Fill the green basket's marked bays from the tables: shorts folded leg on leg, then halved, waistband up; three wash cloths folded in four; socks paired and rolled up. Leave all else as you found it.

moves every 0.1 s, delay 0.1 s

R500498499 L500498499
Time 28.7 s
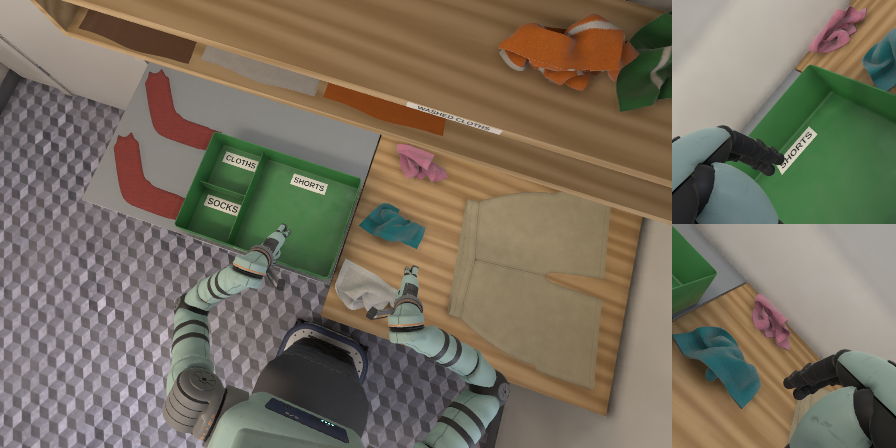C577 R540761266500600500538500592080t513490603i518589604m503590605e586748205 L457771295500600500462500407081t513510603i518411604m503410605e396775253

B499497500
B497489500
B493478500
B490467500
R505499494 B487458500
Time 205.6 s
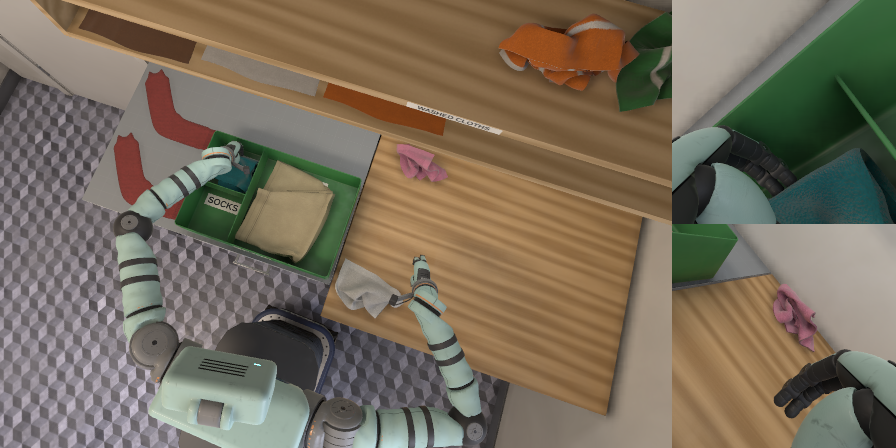C577 R553786278500600500523500597044t513511604i518567605m504568605e572750185 L415811376499599490494490401033t513483604i518438605m503436605e365745303

L500483498
L499480498
L499477498
L500476495501502500500
L499474492502504500500e491486496
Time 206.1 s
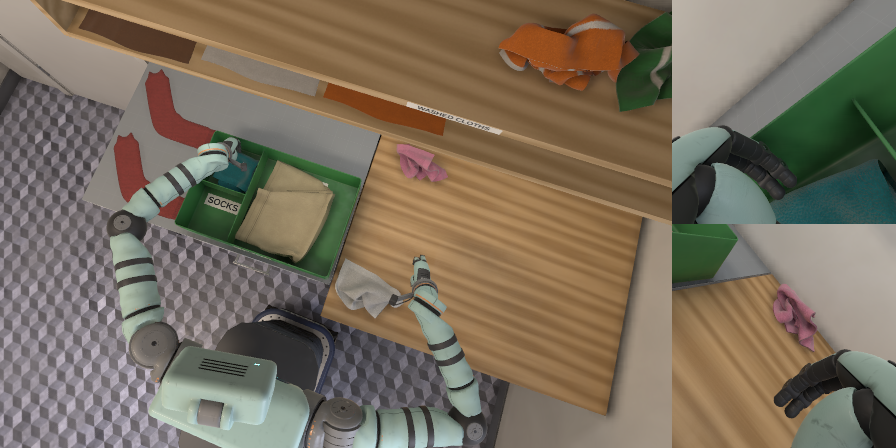C577 R553786278500600500523500597044t513511604i518567605m504568605e572750185 L415802376499599490494490401032t513483604i518438605m503438605e363741303

L500471484503506500500e487481494
L502468477504507499500e482481491
L503467471504507499500e480484489
L503469468503507499500
L505474468502507499500
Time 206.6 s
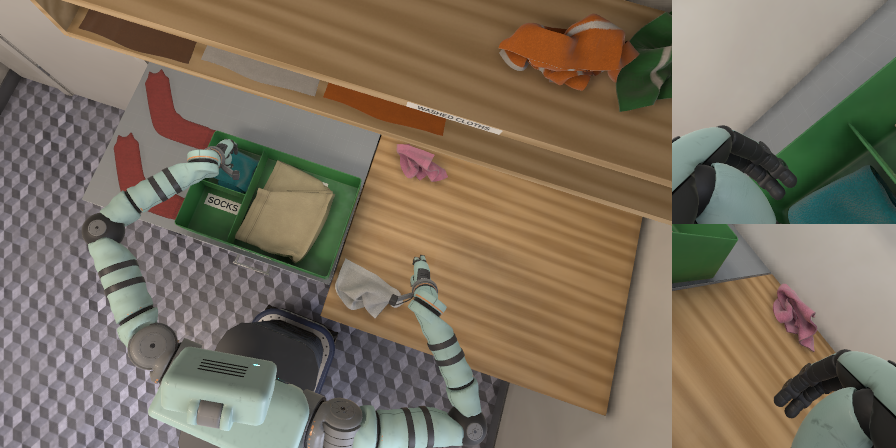C577 R553786278500600500523500597044t513511604i518567605m504568605e572750184 L415787366499600497483497402032t513483604i518438605m503438605e353731298

L507480469502507500500
L511483468501507500500
L515485466499506500500
L518487463499506500500
L521489461499507500500
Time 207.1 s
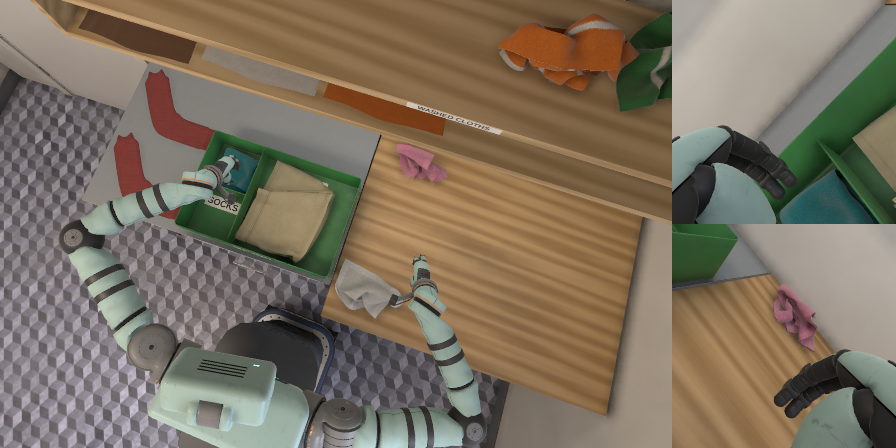C577 R553786278500600500523500597044t513511604i518567605m504568605e572750185 L421776349500600500470500404032t513483604i518438605m503438605e347725293

L523492460499507500500
L523494462500506500500
L515496476
L505498491
L500499498499501499500
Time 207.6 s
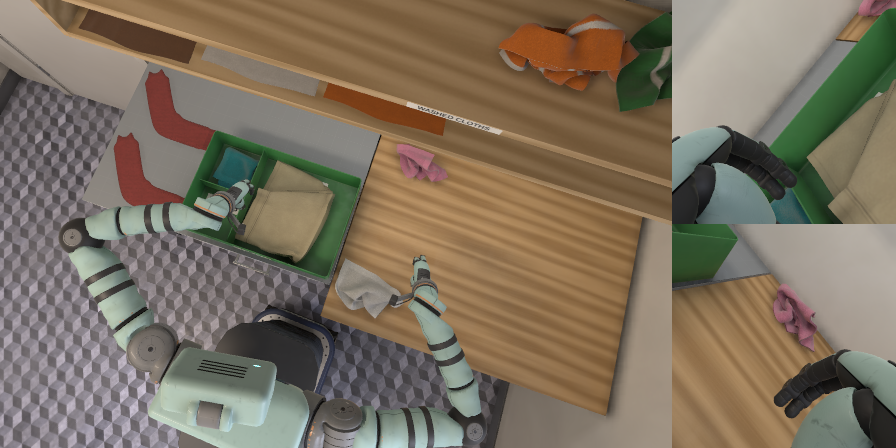C577 R553786278500600500523500597044t513511604i518567605m504568605e572750185 L432772330499600501461501408032t513483604i518438605m503438605e349722294

hold
hold
L509499489500503500500
L520499479500507500500
L526499474500509500500
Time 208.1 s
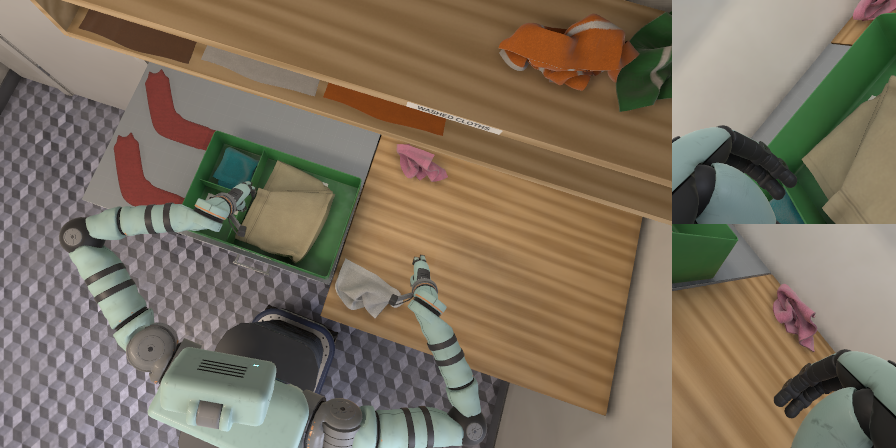C577 R553786278500600500523500597044t513511604i518567605m504568605e572750185 L433772328500600500458500409032t513483604i518438605m503438605e350722294

L527498472500509500500
L528498470500510500500e522496510
L529499469500511500500
L530498468500511500500
L531499468499511500500
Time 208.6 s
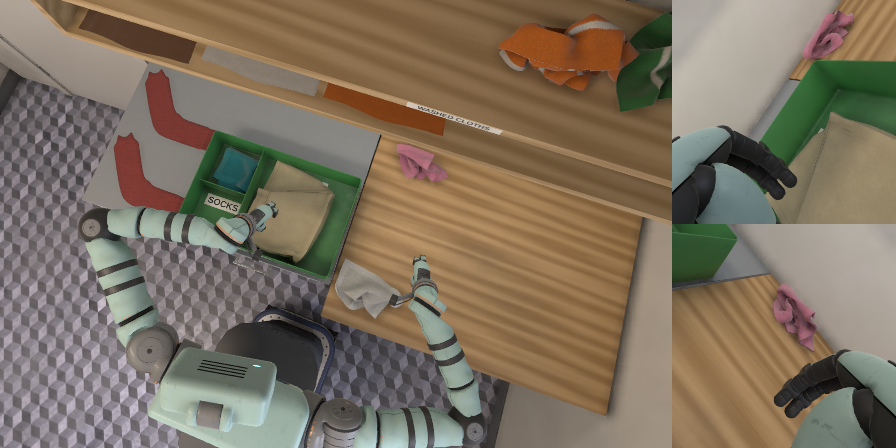C577 R553786278500600500523500597044t513511604i518567605m504568605e572750185 L449772313499600501442500419032t513483604i518438605m503438605e361721300

L531499469499511500500
L529499470500510499500
L528499470500510499500
L527498471500510499500
L525498473500509499500
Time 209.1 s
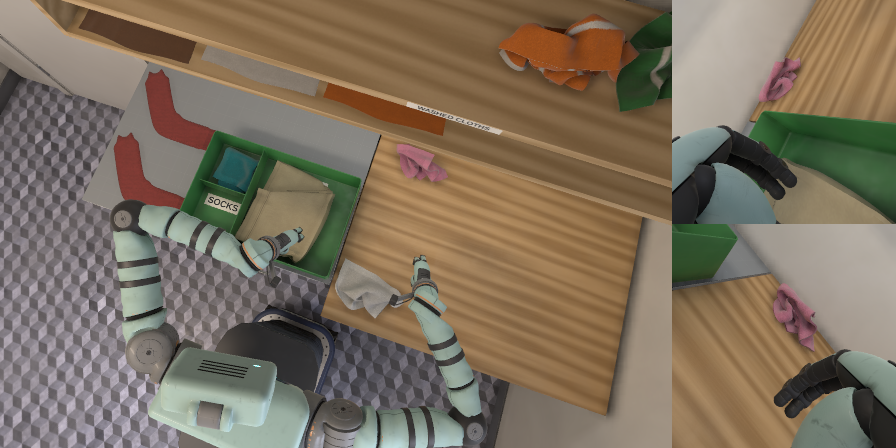C577 R553786278500600500523500597044t513511604i518567605m504568605e572750185 L466773296499600500427500432032t513483604i518438605m503438605e379721304

L521499477499508500500
L512499487
L503498495
L498498499
hold
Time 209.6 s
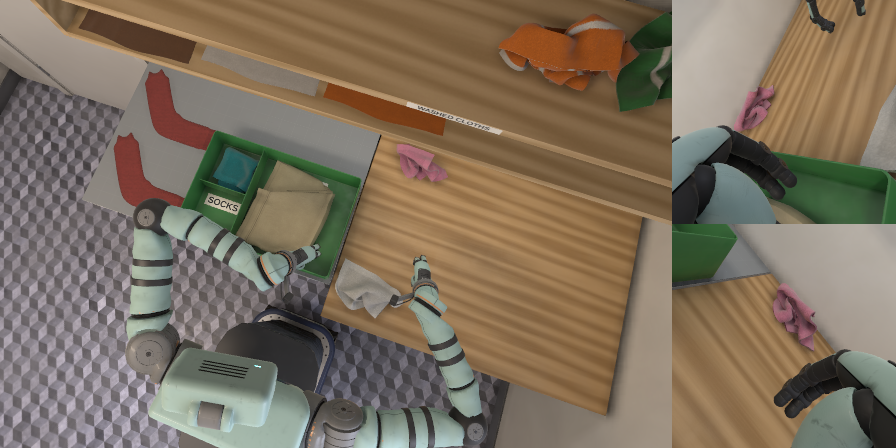C577 R553786277500600500523500597044t513511604i518567605m504568605e572750185 L476773286499600500420499440032t513483604i518438605m503438605e390721305

hold
hold
hold
L498499500
hold
hold
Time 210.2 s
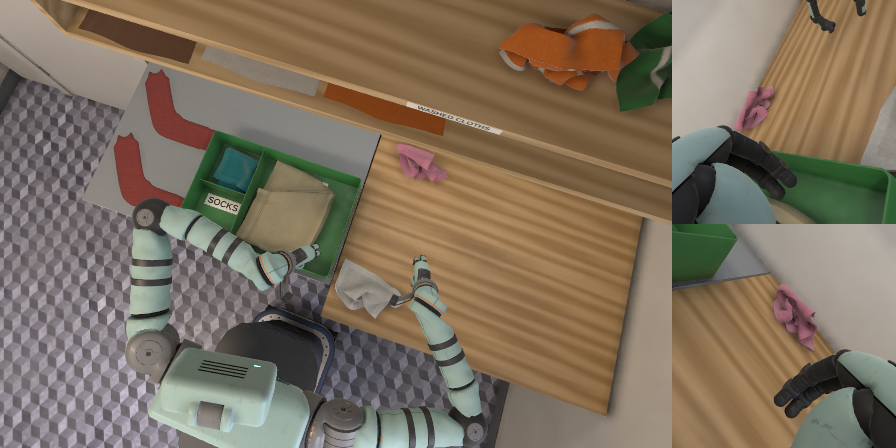C577 R553786277500600500523500597044t513511604i518567605m504568605e572750185 L476773286499600500420499440032t513483604i518438605m503438605e389721305

hold
L484498515500498500500t500507500i500494500m500494500
L470498531500495500500t500512500i500488500m500488500
L464499538500494499500t500517500i500484500m500484500
L464499539501493499500t500513500i500487500m500488500
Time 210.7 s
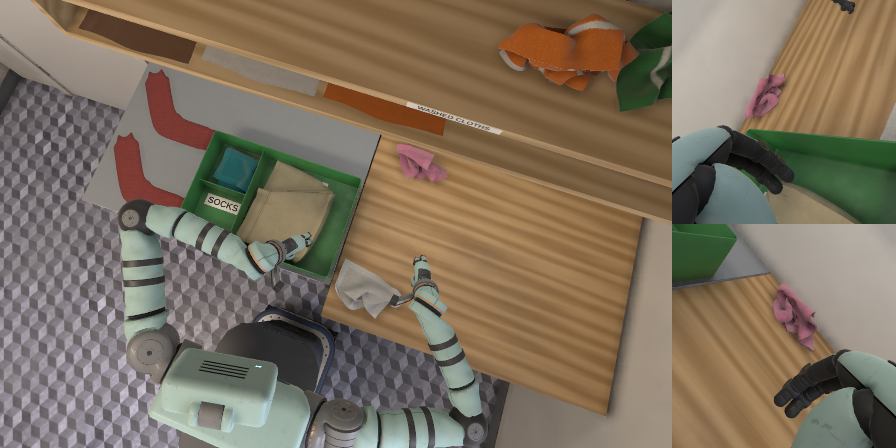C577 R553786277500600500523500597044t513511604i518567605m504568605e572750185 L467772296500600499423499437048t513491605i518430605m503430605e380722305

L464499538501493500500i500493500
L465500538500493501500
L466500538500493501500
L466500537501492500500
L466500537501492500500
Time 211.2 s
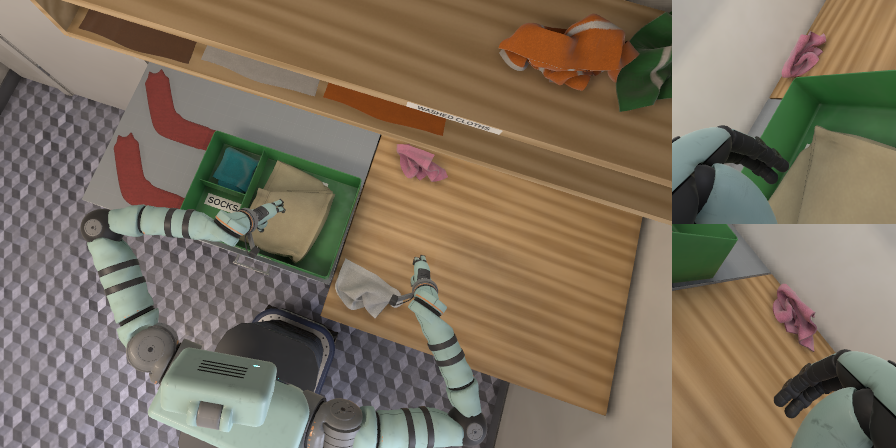C577 R553786278500600500523500597044t513511604i518567605m504568605e572750185 L448773318500600500432500427068t513501604i518420605m503421605e359724300

L467500537500492500500
L469501535500492500500
L471501534501492500500
L473501532501491500500
L474502531501491500500
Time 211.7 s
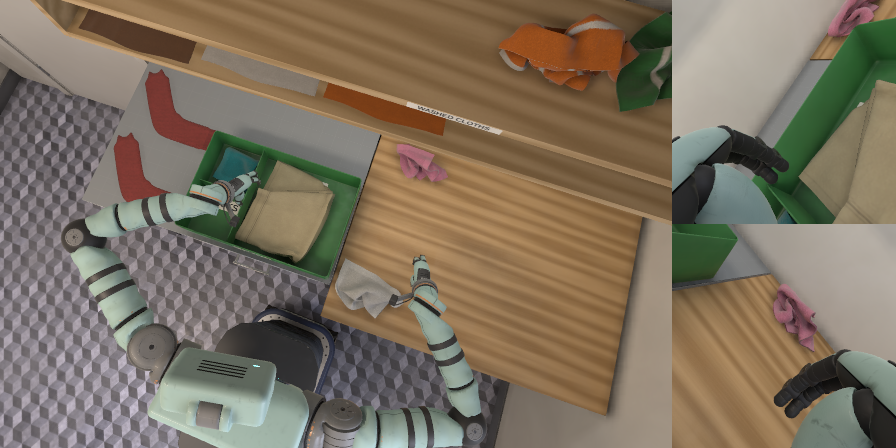C577 R553786278500600500523500597044t513511604i518567605m504568605e572750185 L431774338501600500444500417068t513501604i518420605m503421605e348726294

L476502529501492500500
L478502527500492500500
L480503526500491501500
L483503524501491501500
L486504521501493500500
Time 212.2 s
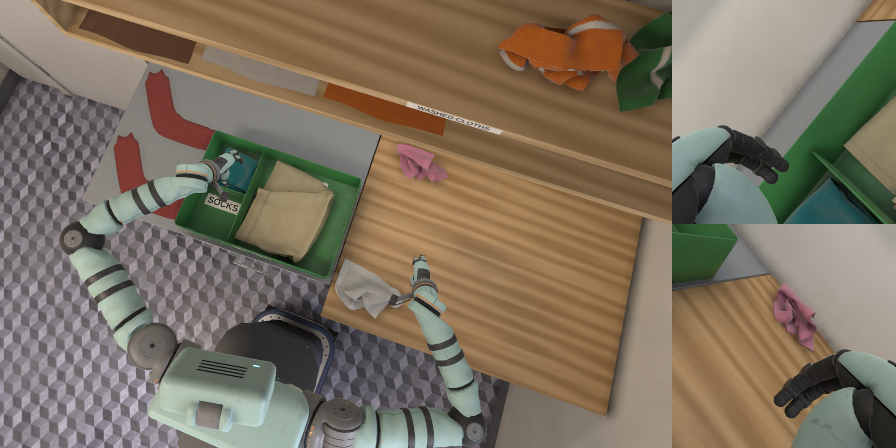C577 R553786278500600500523500597044t513511604i518567605m504568605e572750185 L419777354500600500459500409068t513501604i518420605m503421605e346727293

L489507519501495500500
L490514518501497500500
L490521518
L492528517e507512506
L493531515
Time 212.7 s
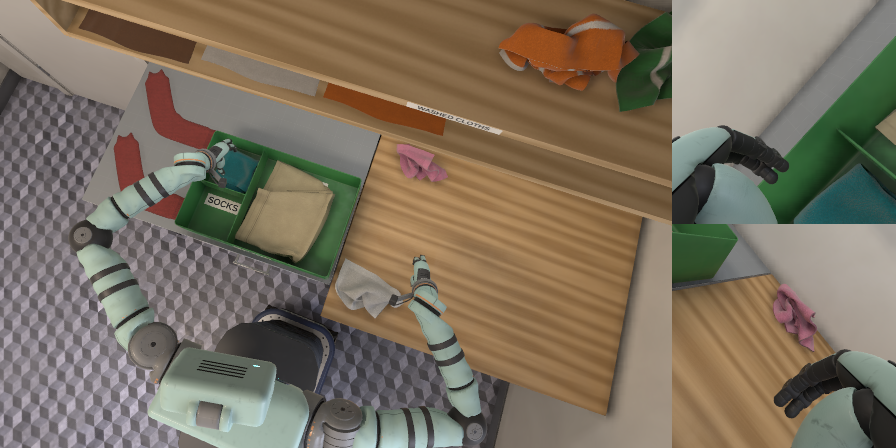C577 R553786278500600500523500597044t513511604i518567605m504568605e572750185 L413785366500600500465500406068t513501604i518420605m503421605e348732295

L495532511
L496530507
L498527503
L499523500
L500520499
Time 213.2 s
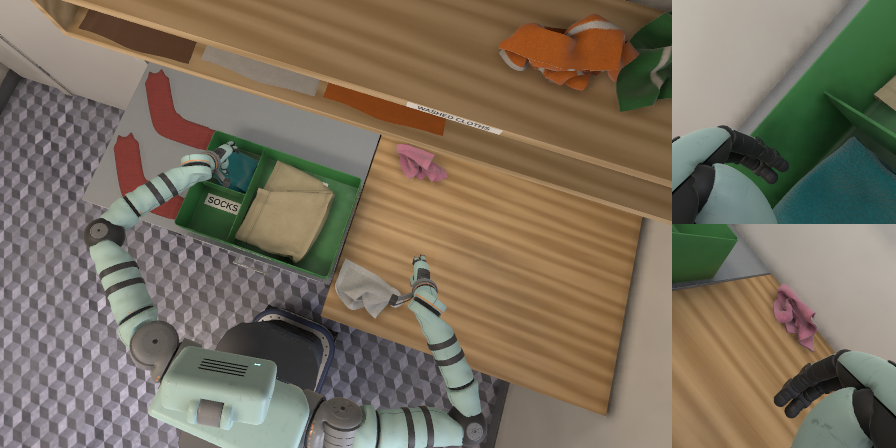C577 R553786278500600500523500597044t513511604i518567605m504568605e572750185 L411803371500600500465500406068t513501604i518420605m503421605e351740297

L499518499
L500514499
L500511499
L499509499
L500508499
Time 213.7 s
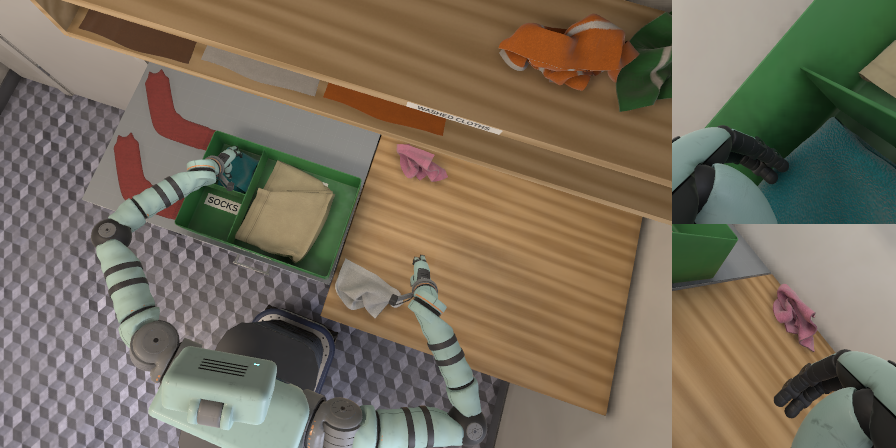C577 R553786278500600500523500597044t513511604i518567605m504568605e572750185 L411812371500600501465501406068t513501604i518420605m503421605e352745298

L500507499
L500505499
L499503499
L499501499
hold
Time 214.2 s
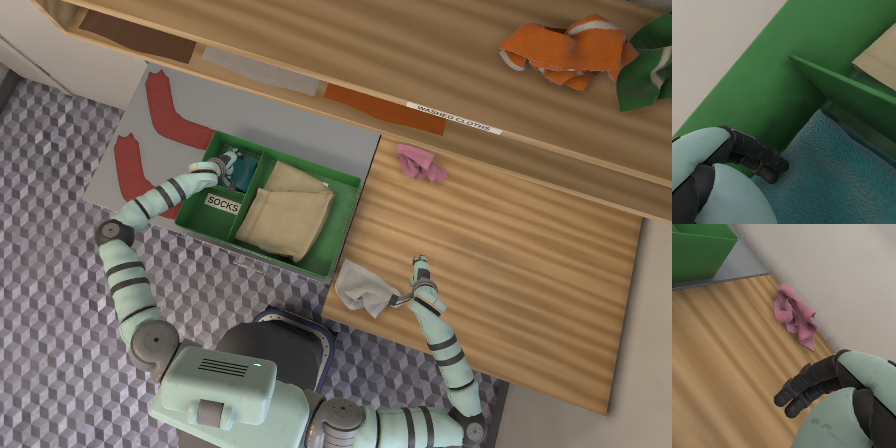C577 R553786278500600500523500597044t513511604i518567605m504568605e572750185 L411816371500600501465501406069t513501604i518420605m503420605e353747298

hold
Lt500498500i500502500m500502500
Lt500495500i500505500m500505500
Lt500495500i500505500m500505500
Lt500494500i500505500m500505500
Lt500494500i500505500m500505500
Li500505500m500505500
Lt500494500i500505500m500505500
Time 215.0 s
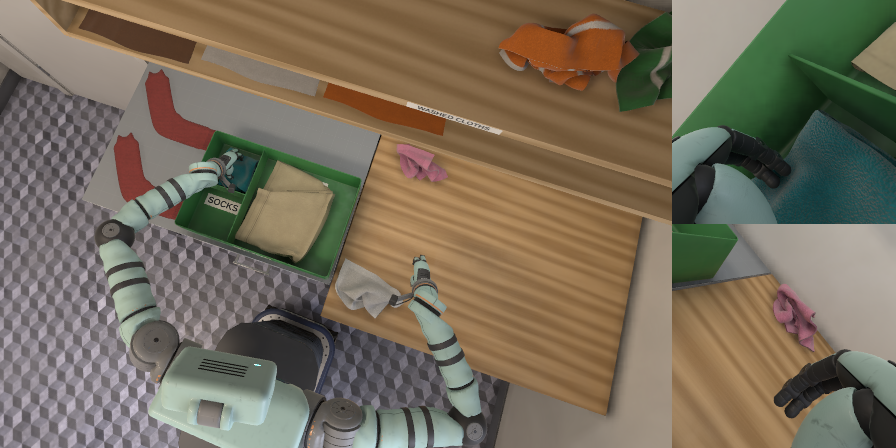C577 R553786278500600500523500597044t513511604i518567605m504568605e572750185 L411816371500600501465501406057t513496604i518426605m503427605e353747298

Li500505500m500505500
Lt500495500i500505500m500505500
Lt500495500i500505500m500505500
Lt500495500i500505500m500505500
Lt500495500i500505500m500505500
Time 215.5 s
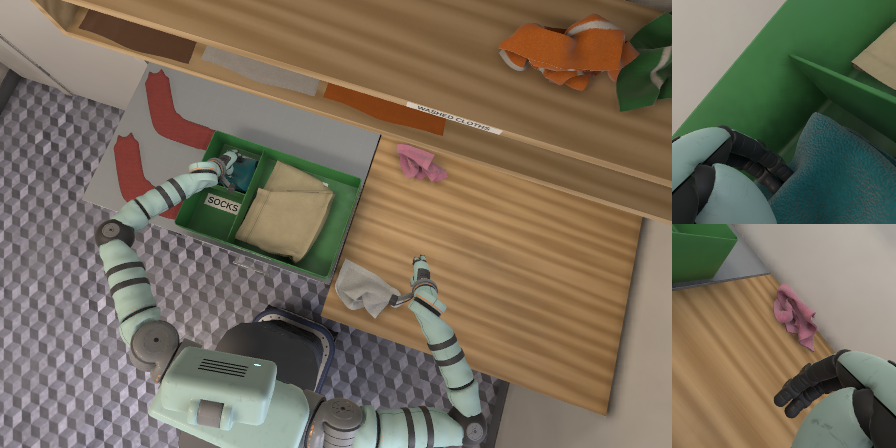C577 R553786278500600500523500597044t513511604i518567605m504568605e572750185 L411816371500600501465501406046t513492604i518432605m503433605e353747298

Lt500495500i500505500m500504500
Lt500495500i500505500m500505500
Lt500495500i500505500
Lt500495500i500505500m500505500
Lt500495500i500506500m500505500
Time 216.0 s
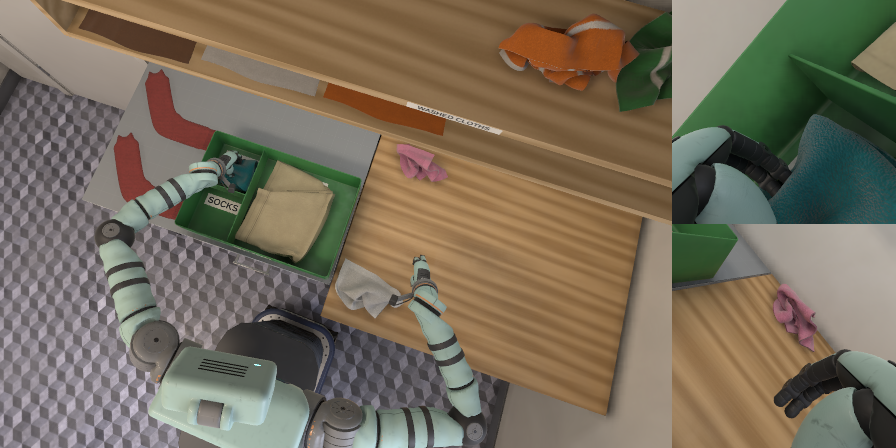C577 R553786278500600500523500597044t513511604i518567605m504568605e572750185 L411816371500600501465501406035t512487605i518439605m503440605e353747298

Lt500494500i500506500m500505500
Li500506500m500505500
Lt500493500i500507500m500505500
Li500508500m500505500
Lt500497499i500509499m500506499
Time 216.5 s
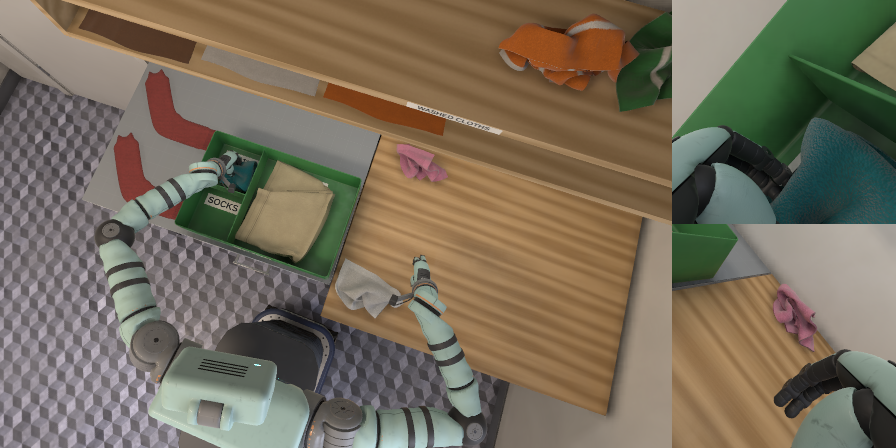C577 R553786278500600500523500597044t513511604i518567605m504568605e572750185 L411816371500600501465501406027t512485605i518445606m503446606e353747298

Li500510499m500506500
Li500510499m500506500
Li500510499m500506500
Lt501497500i499504498m500507499
Lm500507499
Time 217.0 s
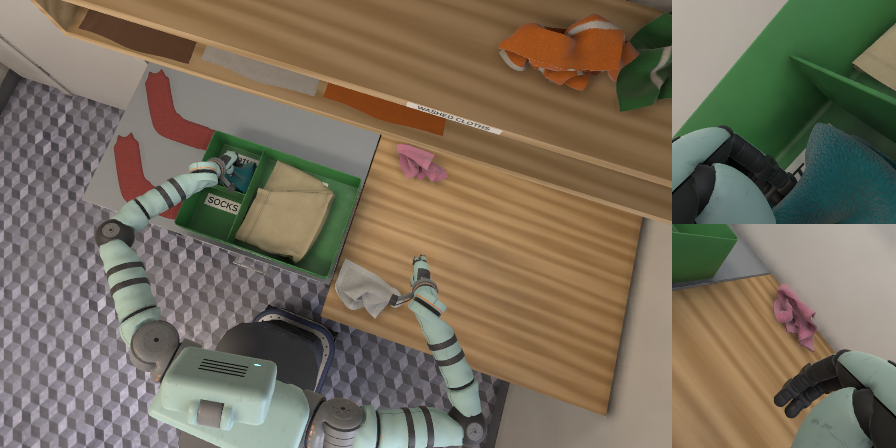C577 R553786278500600500523500597044t513511604i518567605m504568605e572750185 L411815371500600501465501406022t512487605i519453607m503452606e353747298

Lm500507499
hold
Lt501484498i499509497m501505497
Lt502472494i499516494m501509495
Lt503463487i498522489m501512492
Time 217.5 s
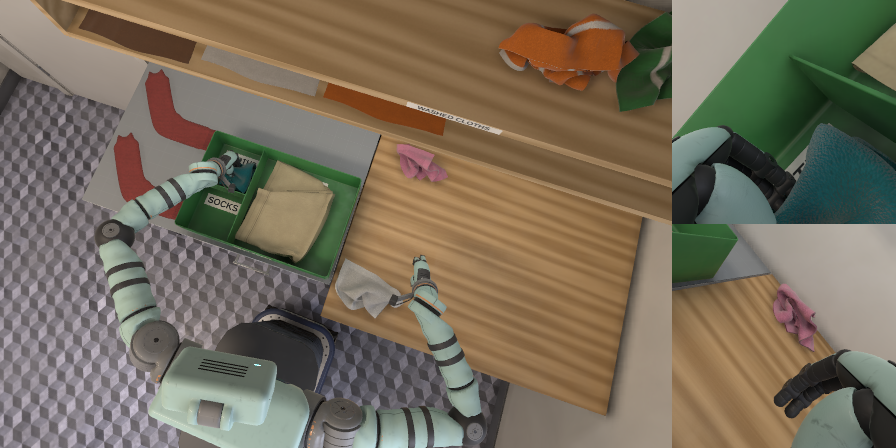C577 R553786278500600500523500597044t513511604i518567605m504568605e572750185 L411815371500600501465501406020t513488605i517455605m503456607e353747298

Lt503464488m501513493
Li497520490
Lt503465487i497521489m501514493
Li497522489m502515493
Lt504464486i497522488
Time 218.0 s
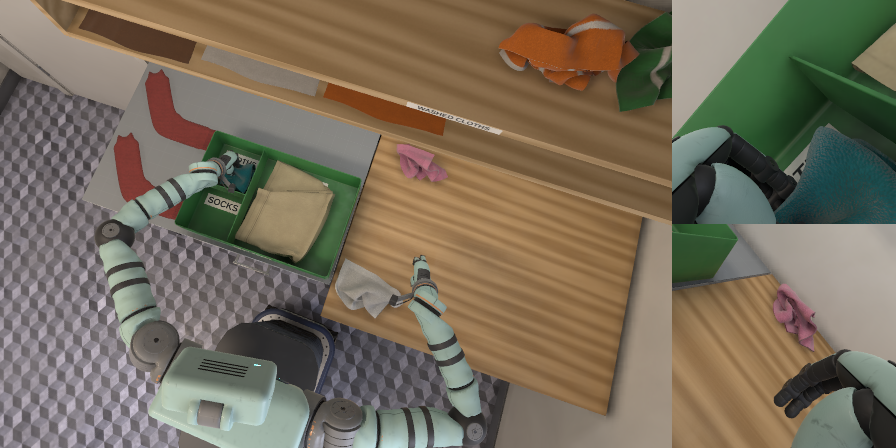C577 R553786277500600500523500597044t513511604i518567605m504568605e572750185 L411815371500600501465501406013t513483605i518458605m502457606e353747298

Lt504463486i497522488m502515492
L499493498t504462486i497522488
L499483497
L499476497
L499472497t503461485i496523487
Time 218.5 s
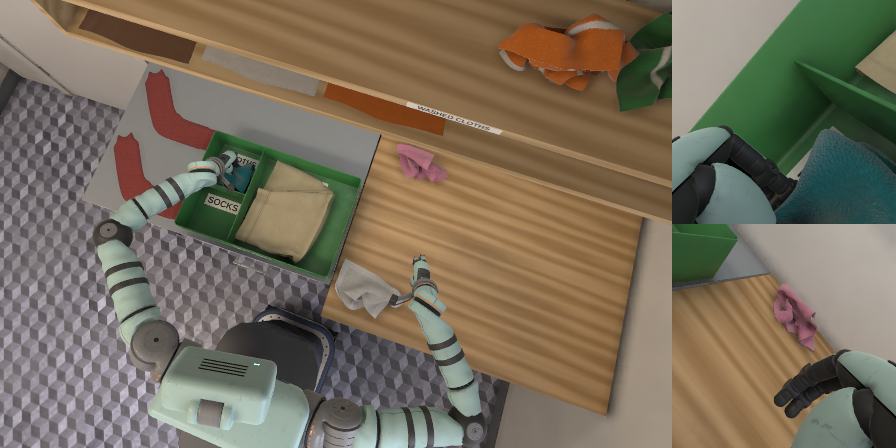C577 R553786278500600500523500597044t513511604i518567605m504568605e572750185 L411813371500600501465500406013t513484605i518459605m503458607e352745298

L499470497
L499470497
L499469497
L499468497e499485499
L500468497e500484499
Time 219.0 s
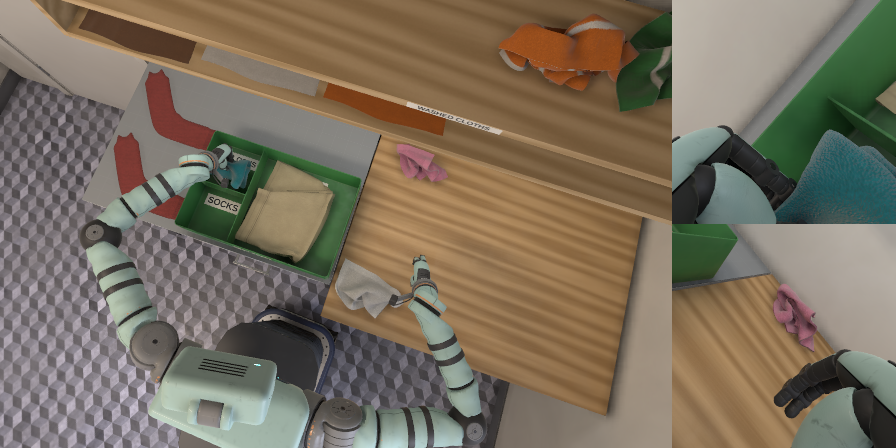C577 R553786278500600500523500597044t513511604i518567605m504568605e572750185 L410797369500600501465501406012t513484605i518459605m504458607e349738296

L500468497
L500469496
L500470496
L501471496
L501471496
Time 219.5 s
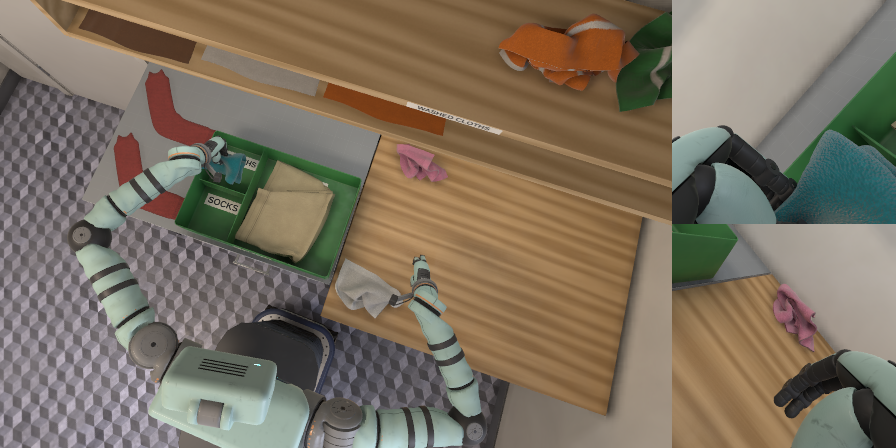C577 R553786278500600500523500597044t513511604i518567605m504568605e572750185 L410780368500600501465501406012t513484605i518459605m504458607e348730295

L501473496
L501476496
L500484497
hold
L500498499
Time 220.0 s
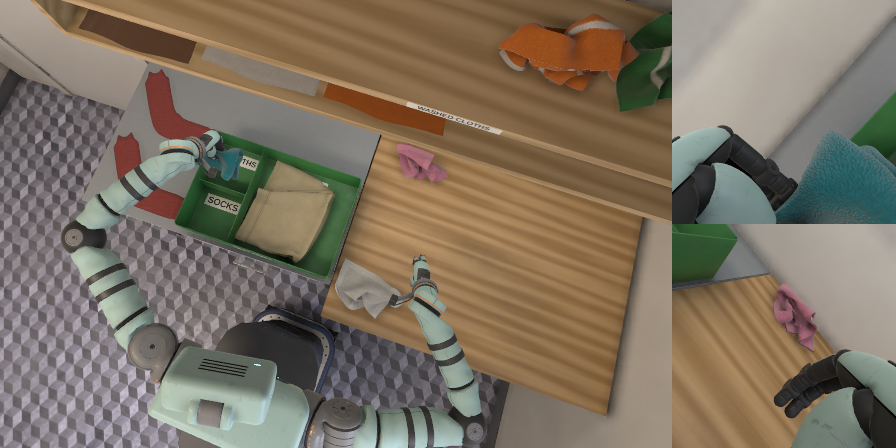C577 R553786278500600500523500597044t513511604i518567605m504568605e572750185 L411768366500600501465501406012t513484605i518459605m504458607e347725294

hold
hold
hold
hold
L500498499
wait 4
B500494500
B500484499
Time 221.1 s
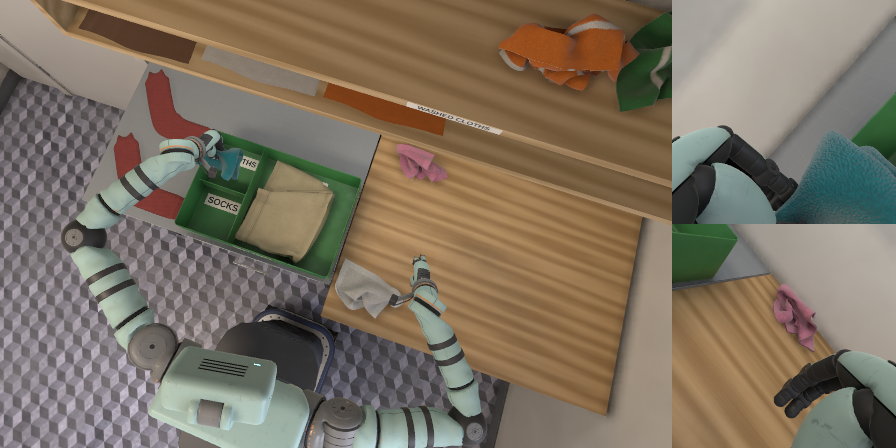C577 R553786278500600500523500597044t513511604i518567605m504568605e572750185 L411767366500600501465501406012t513484605i518459605m504458607e348725294

B499473499
L506496496 B499463498
B499455498
B499448498
B498442497
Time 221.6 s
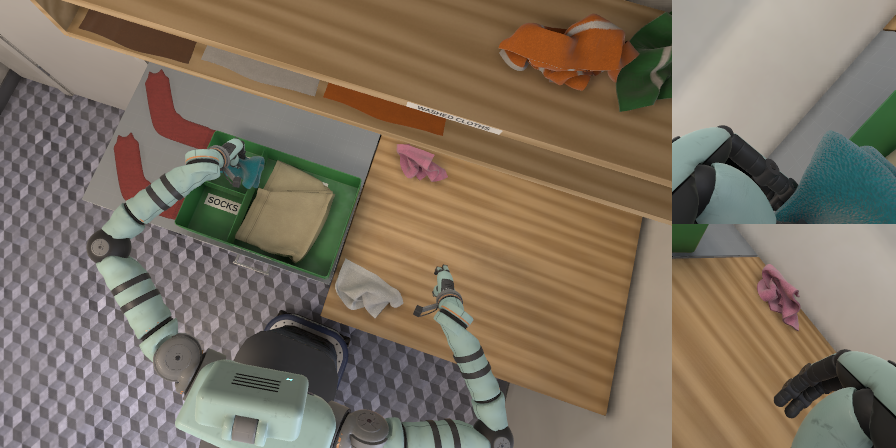C577 R572786269500600500523500597044t513511604i518567605m504568605e587750177 L430767359500600501464501407012t513484605i518459605m504458607e363725288

B498438497
B498435497
B498434497
B499436497
B499439497
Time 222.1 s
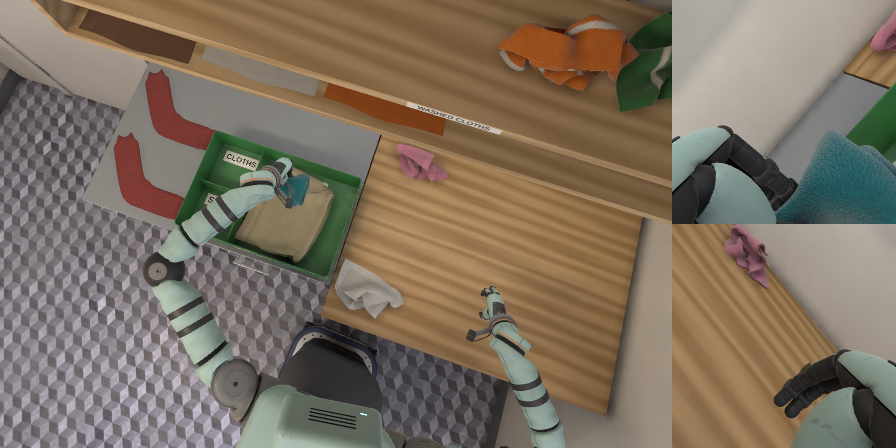C577 R605786253500600500524500597044t513511604i518567605m504568605e619750162 L465767344500600501463501407012t513484605i518459605m504458607e396725275

B498443497
Lt503461485 B499449498
B499457498
B499466498
B499476499
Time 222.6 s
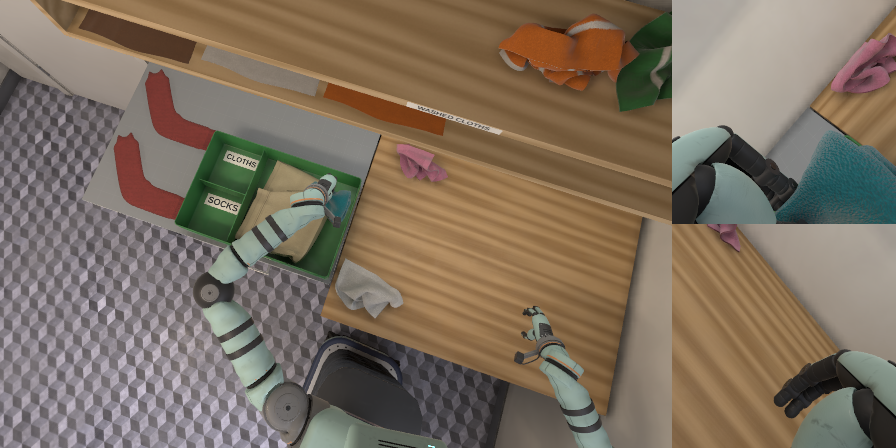C577 R632786240499600500525500597044t513511604i518567605m504568605e646750148 L493767333500600501462501407012t513484605i518459605m504458607e425725263

B500487500
hold
hold
hold
hold
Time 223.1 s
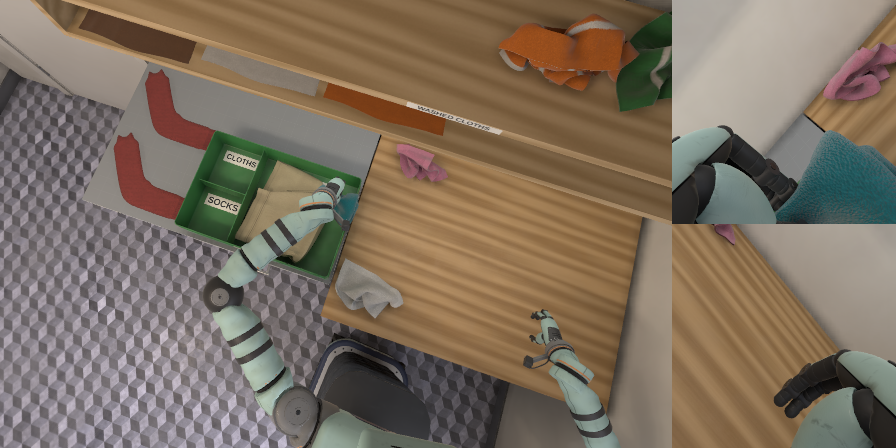C577 R636786239500600500525500597044t513511604i518567605m504568605e653750145 L497768331500600500462501407012t513484605i518459605m504458607e431726260

hold
hold
hold
hold
hold
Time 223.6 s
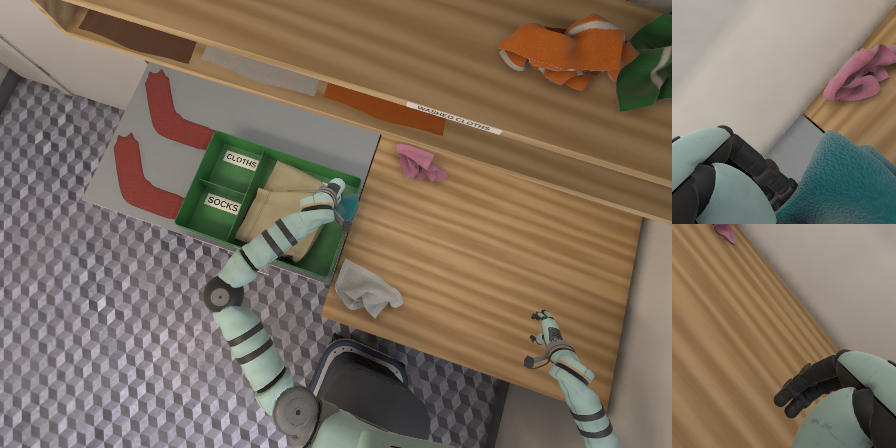C577 R636786238500600500525500597044t513511604i518567605m504568605e652750145 L497767331500600501462501407012t513484605i518459605m504458607e431725260

hold
L510500488
L521501477
L526501472500501500500
L528502471
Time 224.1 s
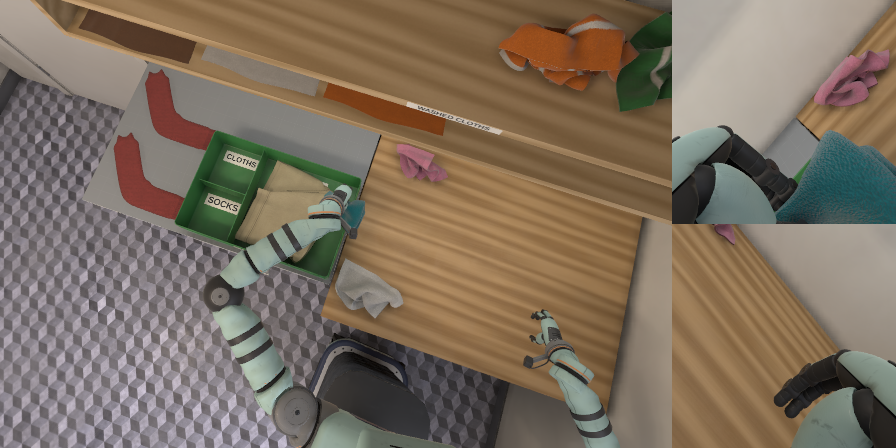C577 R636786239500600500525500597044t513511604i518567605m504568605e652750145 L503768325500600501462501407012t513484605i518459605m504458607e431725261

L529504471500501500500
L531505471
L532505471499501500500
L533506471499502500500
L535506472500502500500
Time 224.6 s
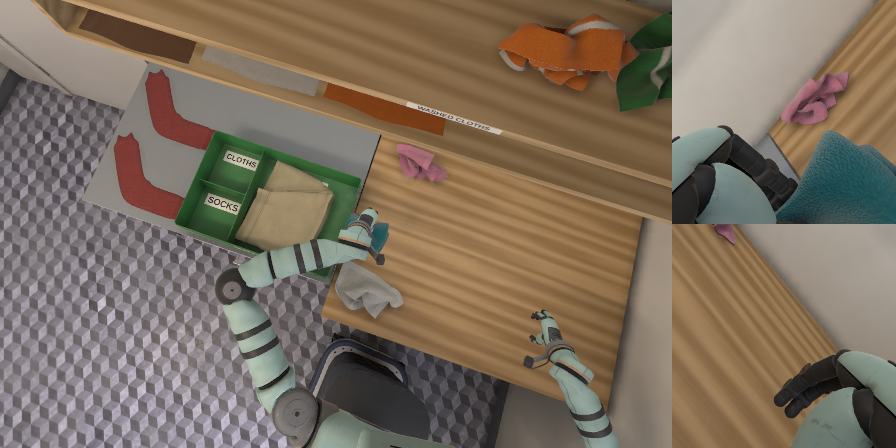C577 R636786239500600500525500597044t513511604i518567605m504568605e652750145 L520772309500600500460500408012t514484605i518459605m504458607e438725264

L536507472500502500500
L538509472500503500500e533502511
L540510472500503499500e536502510
L540511472500502499500
L540511472500502500500
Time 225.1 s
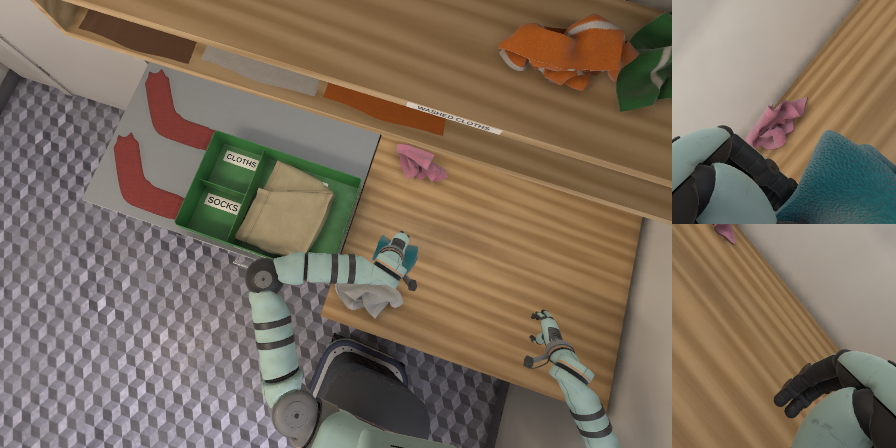C577 R636786239500600500525500597044t513511604i518567605m504568605e652750145 L542777294500600501457500410012t514484605i518459605m504459607e454726270

L540513473499503500500
L539514474500503499500
L536516475500503499500
L534517476
L533519475500503499500
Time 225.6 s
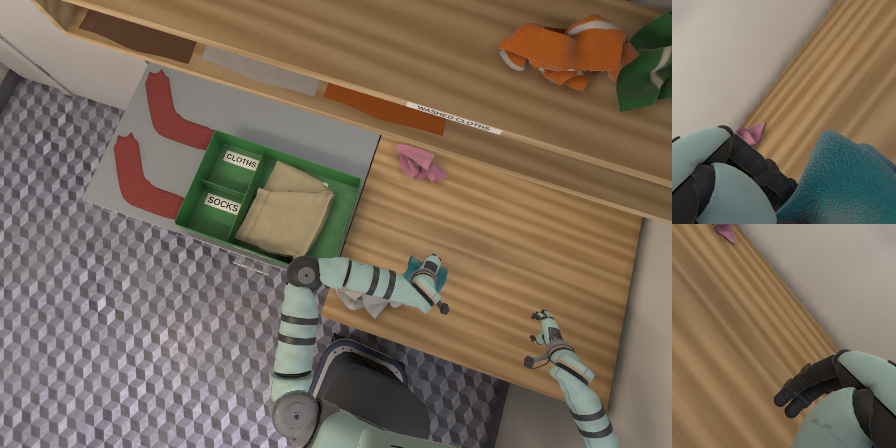C577 R636786239500600500525500597044t513511604i518567605m504568605e652750145 L564786279499600500453500412012t514484605i518459605m504459607e477730272

L533522475
L530524477500503500500
L526525480500503500500
L518524486501503499500
L509522492
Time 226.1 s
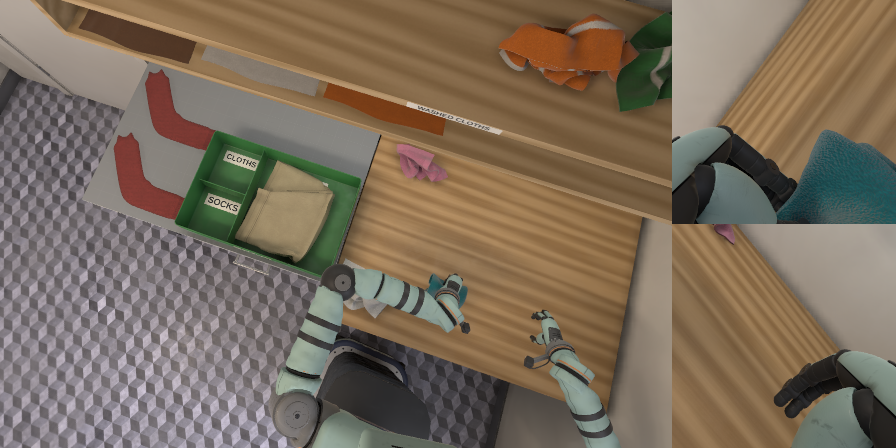C577 R636786238500600500525500597044t513511604i518567605m504568605e652750145 L581800267499600500448499414012t515484605i518459605m504459607e497739268

L504520496500501499500
L501519498
L500516499
L500515499
L500514499
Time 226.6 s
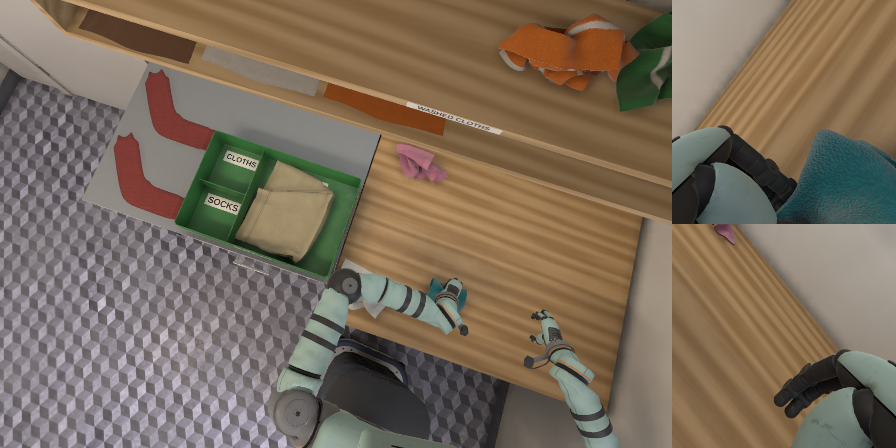C577 R636786239500600500525500597044t513511604i518567605m504568605e652750145 L583811266500600500447500415012t515484605i518459605m504459607e501748266

L499512499
L498506500
L498502500
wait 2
Lt501465488i497517491m501509494
Lt499484497i500496500m499491500
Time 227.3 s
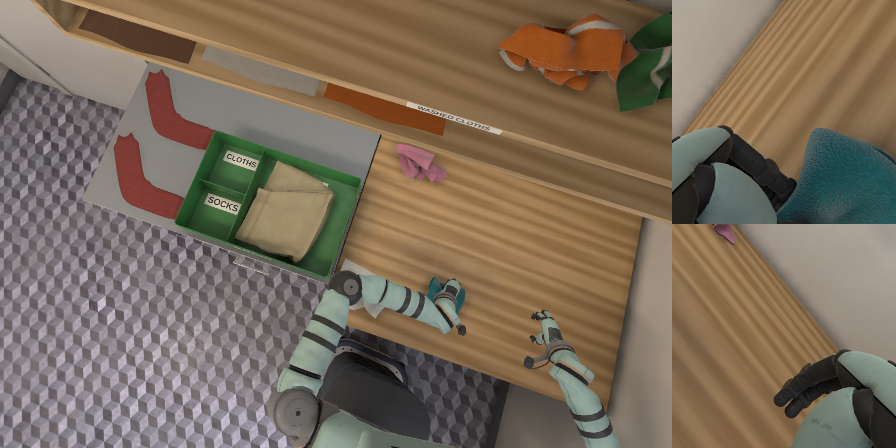C577 R636786238500600500525500597044t513511604i518567605m504568605e652750145 L584816266500600500447500415012t515484605i518459605m504459607e501751265

Lt498508501i501472502m500472502
Lt498517499i500469500m500466499
Lt497520499i498474498m503472497
Lt498517497i498482497m502486497
Lt498512498i499492499
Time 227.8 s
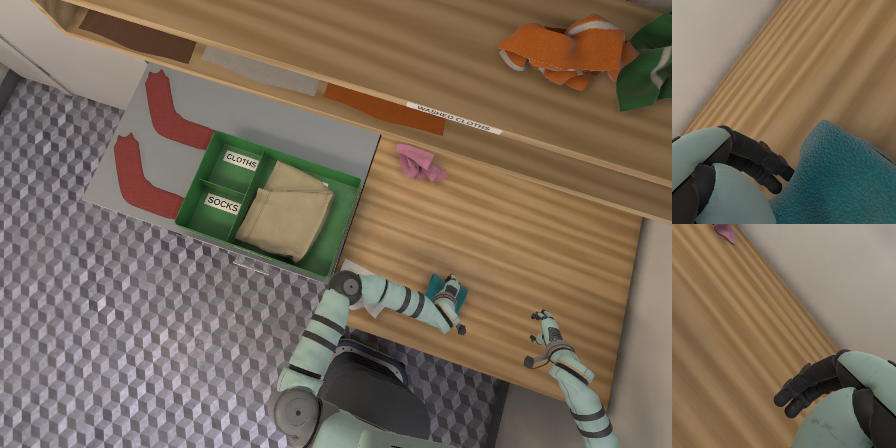C577 R636786239500600500525500597044t513511604i518567605m504568605e652750145 L584816266500600500447500415056t513496605i518428606m502426606e501751265

Li500498500
hold
Lt500501499
Lt501499500
Lt501497500
Lt501496501
Lt501496501
Lt501496501
